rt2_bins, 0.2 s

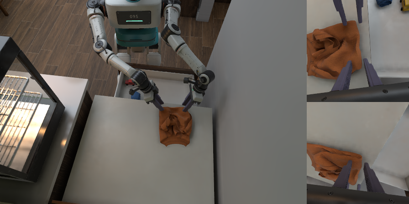R 614 151 774, 16 48 -86, -99 5 -16, 36. L 624 290 773, 13 -30 -94, -99 6 -15, 35. Base. Camera 1189 69 1829, -49 3 -87, 3 100 1

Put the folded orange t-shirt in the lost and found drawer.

0 129 129 120 128 128 128 183 130 126 119 128 128 128 185 128 128 128
